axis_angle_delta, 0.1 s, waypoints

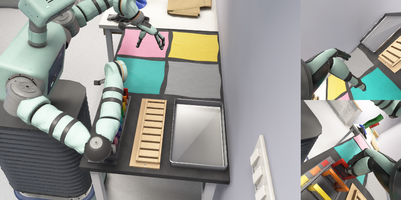R 383 27 88, 2 4 -100, -11 99 4, 0, tips 13 33 104, 18 46 105, 3 45 105. L 500 137 232, 0 0 -100, -100 0 0, 81, tips 13 10 103, 18 -89 104, 3 -90 105. Base. Camera 628 -935 973, -8 71 -70, 99 11 0

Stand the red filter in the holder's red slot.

right position: 0.0 0.0 -0.8; gripper: 0.0; thumb: 0.1 3.0 -1.6; index: -0.1 -2.1 -1.1; middle: 0.1 -1.1 -0.6
left position: 0.0 0.0 0.0; rotation: -0.17 -0.95 0.28 0.1
base: 0.1 0.0 0.0
